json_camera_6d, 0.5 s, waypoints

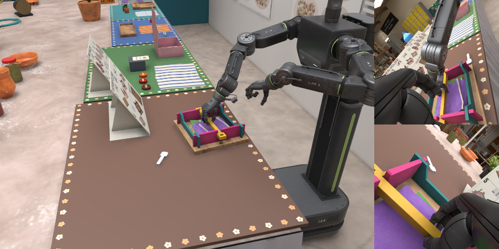R 106 -13 1530, -1 85 52, -92 20 -34, 14, tips 13 23 105, 20 50 106, 5 49 105, -8 36 47, -18 35 43. L 292 -106 1354, -11 78 62, 73 49 -48, 50, tips 13 -8 104, 20 -70 105, 5 -71 105, -8 -33 56, -18 -33 50. Base. Camera 851, -2 -85 -52
{"right": {"position": [0.106, -0.013, 1.530], "rotation": [0.395, 0.481, -0.783, -0.919, 0.202, -0.340], "gripper": 0.014, "thumb": [0.013, 0.023, 0.105], "index": [0.020, 0.050, 0.106], "middle": [0.005, 0.049, 0.105], "ring": [-0.008, 0.036, 0.047], "little": [-0.018, 0.035, 0.043]}, "left": {"position": [0.292, -0.106, 1.354], "rotation": [0.679, -0.395, 0.619, 0.725, 0.489, -0.484], "gripper": 0.050, "thumb": [0.013, -0.008, 0.104], "index": [0.020, -0.070, 0.105], "middle": [0.005, -0.071, 0.105], "ring": [-0.008, -0.033, 0.056], "little": [-0.018, -0.033, 0.050]}, "base": [0.000, 0.000, 0.000]}

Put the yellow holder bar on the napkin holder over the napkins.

{"right": {"position": [0.106, -0.012, 1.531], "rotation": [0.395, 0.481, -0.783, -0.919, 0.202, -0.340], "gripper": 0.026, "thumb": [0.013, 0.019, 0.105], "index": [0.020, 0.058, 0.106], "middle": [0.005, 0.057, 0.105], "ring": [-0.008, 0.033, 0.050], "little": [-0.018, 0.034, 0.045]}, "left": {"position": [0.292, -0.106, 1.353], "rotation": [0.679, -0.394, 0.619, 0.725, 0.489, -0.485], "gripper": 0.050, "thumb": [0.013, -0.008, 0.104], "index": [0.020, -0.070, 0.105], "middle": [0.005, -0.070, 0.105], "ring": [-0.008, -0.033, 0.056], "little": [-0.017, -0.033, 0.049]}, "base": [0.000, 0.000, 0.000]}
